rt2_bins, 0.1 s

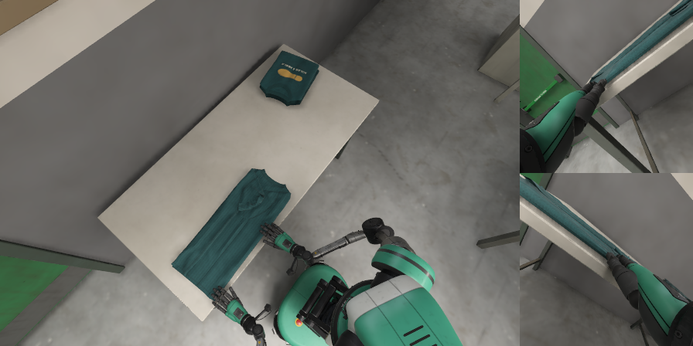R 474 -80 754, 47 1 -88, 88 0 47, 30, tips 55 104 74, 27 143 97, 4 154 102, -17 145 97, -40 123 85. L 464 271 751, 47 0 -88, -88 1 -47, 29, tips 56 -104 74, 27 -143 97, 5 -154 102, -18 -147 96, -40 -123 85. Base. Camera 373 169 2248, 24 -31 -92, -78 -62 0

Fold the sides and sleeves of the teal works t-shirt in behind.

0 128 128 126 128 128 128 176 128 128 128 128 128 128 128 128 128 128 128 128 128 128 128 128 129 126 128 128 128 177 128 128 128 128 128 128 128 128 128 128 128 128 128 128 128 128 128 128
